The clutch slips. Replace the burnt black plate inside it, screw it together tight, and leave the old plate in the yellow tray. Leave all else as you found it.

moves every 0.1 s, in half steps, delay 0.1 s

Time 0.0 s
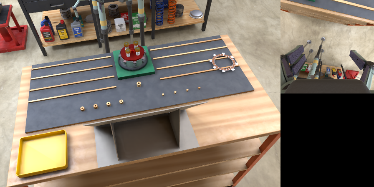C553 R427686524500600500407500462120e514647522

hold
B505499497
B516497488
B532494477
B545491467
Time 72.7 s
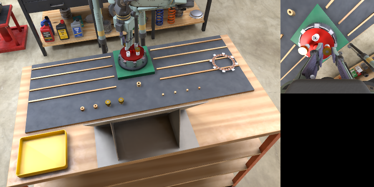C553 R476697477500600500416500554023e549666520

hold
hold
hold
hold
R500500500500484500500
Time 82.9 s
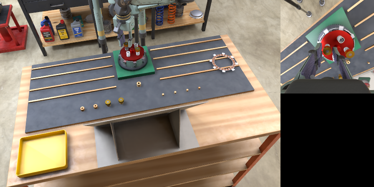C553 R476697477500600500579500439030e548661523

R500500500500622500500e500498502
R500500500500622500500e500494506
R500500500500622500500e500496504
R500500500500624500500e502500502
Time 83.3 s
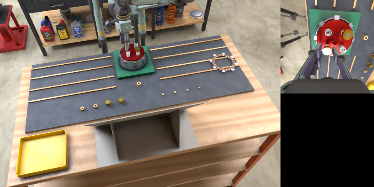C553 R476696477500600500503500400030e548661524

R500500500500622500500e502500502
R500500500500622500500e500500500
R500500500500624500500e500502498
R500500500500626500500e500506496
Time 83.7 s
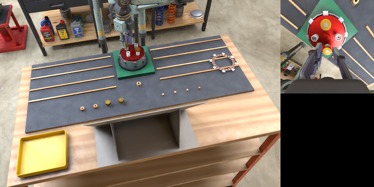C553 R476696477500600500425500434030e548661524

R500500500500626500500e500496504
R500500500500622500500e500496504
R500500500500624500500e500504496
R500500500500618500482e502520484
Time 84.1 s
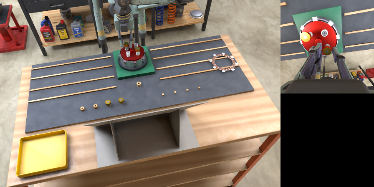C553 R476696477500600500400500507030e548661524

R500500498500580500500e502520484
R500500500500530500500
R500500500500464500500
R500500500500408500500e489438548
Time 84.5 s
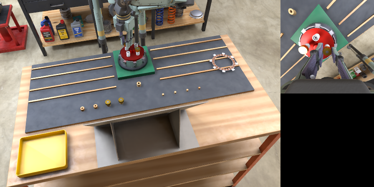C553 R476696476500600500410500543023e549663523

R500500500500378500500
R500500500500374500500e483442544
R500500502502376500500e492474518
R500500502502376500500e498490506
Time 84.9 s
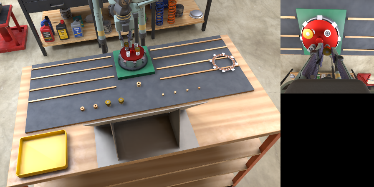C553 R476696476500600499405500468023e546652531

R500500502500374500500e500502496
R498500500500376500500e500502496
R498500500500376500500e498498498
R498500500500376502500e498496504
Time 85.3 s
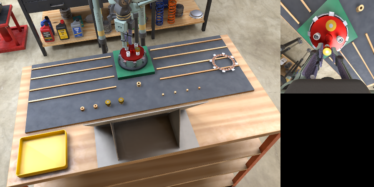C553 R476696477501600500477500403023e546651532

R498500500500376502500e502504498
R498500500500376502500e500504496
R498500500500376500500e500500500
R498500498500374500500e500502496
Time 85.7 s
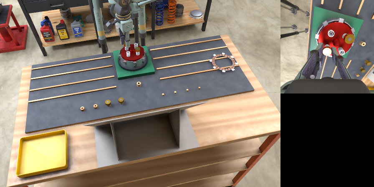C553 R476696477500600500561500421023e546650532

R498500498500374500500e502504496
R498500498498376500500e500500500
R498500498498378500500e502504498
R498500498498378500500e502504496
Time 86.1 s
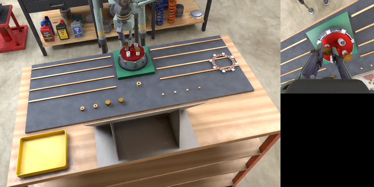C553 R476696477500600500600500498023e546651532

R498500496498376500500e500500498
R500500496498376500500e500500500
R500500496500376500500e500500502
R500500498500374500500e498498502
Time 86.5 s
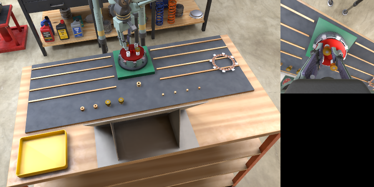C553 R476696477500600501564500577023e546651532

R500500498498378500500e498496504
R500500498500384498510e496486508
R500500498500420500507
R500500498500468500500
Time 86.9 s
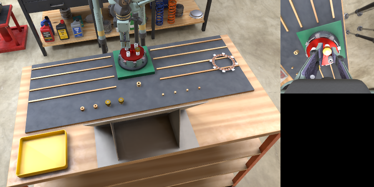C553 R476696477500600501497499600026e545649532

R502500500500536500500
R500500500500592500500e521562452
R500500500500618500500
R500500500498624500500e513556456
